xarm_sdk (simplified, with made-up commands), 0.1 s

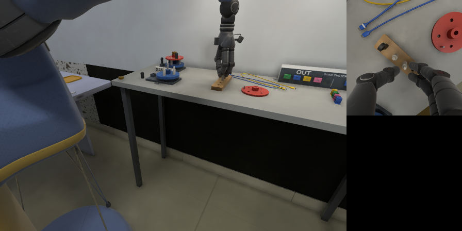R 806 -198 912, -1 0 -100, -57 -82 0, 19, tips 0 -22 176, 15 20 178, -15 20 178. Base. Camera 34 -637 1152, 62 62 -48, 70 -71 -2
arm.set_servo_cartesian([805.7, -198.2, 911.6, 179.9, 0.5, -34.9])
arm.set_gripper_position(109)
arm.move_thumb(0.0, -21.7, 176.4)
arm.move_index(15.2, 20.2, 178.0)
arm.move_middle(-15.2, 20.5, 177.9)
base.move(0.0, 0.0, 0.0)

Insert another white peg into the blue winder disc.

arm.set_servo_cartesian([804.9, -198.5, 900.0, 180.0, 0.4, -34.9])
arm.set_gripper_position(110)
arm.move_thumb(0.0, -21.8, 176.4)
arm.move_index(15.2, 20.3, 177.3)
arm.move_middle(-15.2, 20.7, 177.9)
